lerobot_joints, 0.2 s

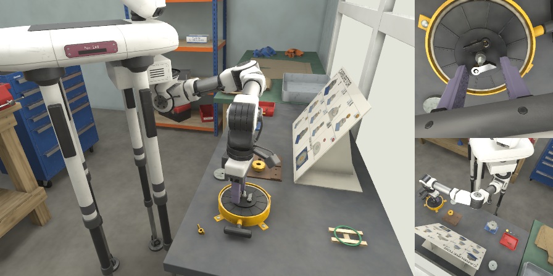R joints 44 110 92 88 70 89 -82, 239 -552 49, -1 0 -100, -76 -65 1, 44. Torso joints 544. Base. Camera -81 -1014 526, 39 78 -48, 89 -46 -3
{"j1.pos": 44.4, "j2.pos": 109.9, "j3.pos": 91.7, "j4.pos": 88.0, "j5.pos": 69.6, "j6.pos": 88.7, "j7.pos": -82.3, "grip.pos": 40, "t1.pos": 543.5, "forward.pos": 0.0, "left.pos": 0.0, "turn_left.pos": 0.0}

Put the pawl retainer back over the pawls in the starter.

{"j1.pos": 44.4, "j2.pos": 110.9, "j3.pos": 90.8, "j4.pos": 87.3, "j5.pos": 68.6, "j6.pos": 89.9, "j7.pos": -81.9, "grip.pos": 40, "t1.pos": 543.6, "forward.pos": -0.1, "left.pos": 0.0, "turn_left.pos": 0.0}
